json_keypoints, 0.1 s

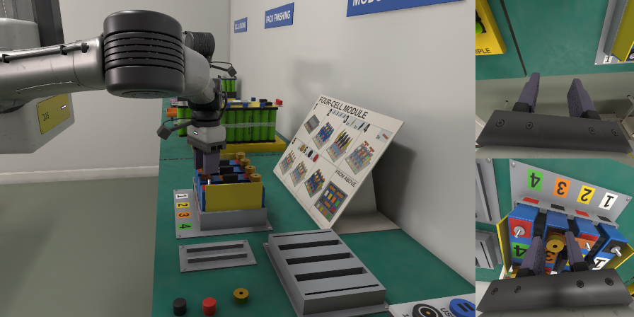R 457 -121 883, 0 0 -100, -46 89 0, 33. L 460 200 989, 0 0 -100, -20 -98 0, 46. Base. Camera 413 -902 1164, 15 94 -32, 99 -15 2
{"right": {"points": [457.0, -121.1, 1002.9, 469.7, -144.6, 882.9, 445.0, -97.4, 882.9]}, "left": {"points": [459.5, 199.7, 1109.2, 453.2, 167.3, 989.2, 466.5, 231.9, 989.3]}, "base": [0.0, 0.0, 0.000]}

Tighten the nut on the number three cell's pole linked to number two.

{"right": {"points": [457.7, -120.7, 1002.9, 471.8, -132.4, 882.9, 443.9, -109.1, 882.8]}, "left": {"points": [459.5, 199.3, 1109.2, 453.2, 167.0, 989.2, 466.5, 231.6, 989.2]}}
